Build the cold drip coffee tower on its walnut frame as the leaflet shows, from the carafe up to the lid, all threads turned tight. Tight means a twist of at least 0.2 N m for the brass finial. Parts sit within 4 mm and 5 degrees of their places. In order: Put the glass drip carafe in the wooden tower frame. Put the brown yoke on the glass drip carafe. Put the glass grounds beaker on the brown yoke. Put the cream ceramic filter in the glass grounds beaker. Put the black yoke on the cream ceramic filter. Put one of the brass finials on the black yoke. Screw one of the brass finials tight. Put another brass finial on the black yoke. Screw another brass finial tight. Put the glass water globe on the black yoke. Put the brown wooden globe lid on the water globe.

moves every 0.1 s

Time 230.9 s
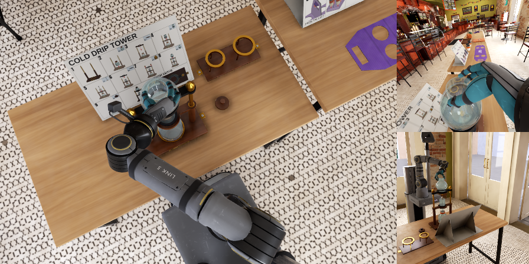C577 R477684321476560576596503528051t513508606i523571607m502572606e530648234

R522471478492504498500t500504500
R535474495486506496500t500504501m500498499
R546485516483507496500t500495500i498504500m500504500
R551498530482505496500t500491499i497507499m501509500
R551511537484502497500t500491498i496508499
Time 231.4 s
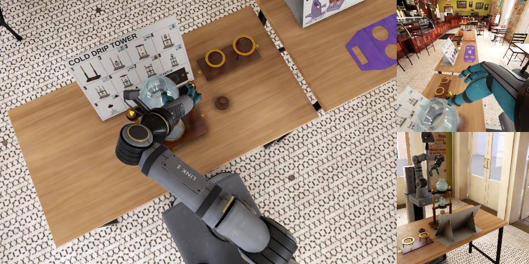C577 R490674316483573566598503521050t513509607i522571607m502572605e534649231

R549522537486498497500t500493498i497506499e504500505
R547532534488496498500t500495498i498504499
R544539531490493499500
R541545527492491500500
R538549523493489500500i499501500
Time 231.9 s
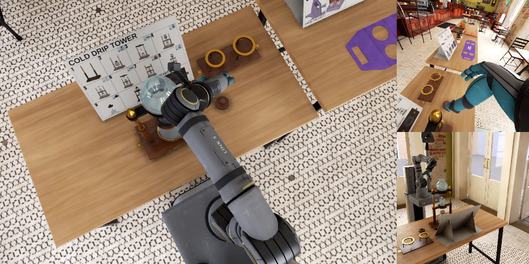C577 R512688331482586548596505526066t513500604i518579605m503579605e536649232

R535553520494488501500t500499500
R532556517496486501500
R529559515497485502500
R527560512499484502500
R525561511500483502500
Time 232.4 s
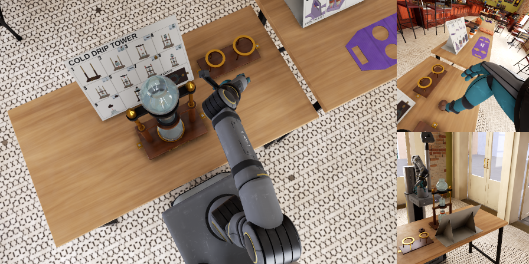C577 R525710337473588539590509543068t513499604i518580605m503579605e536649233

R523562510501483502500
R521563510502482502500
R519565509502483502500
R516565508503483502500
R515565508505484501500e461512566
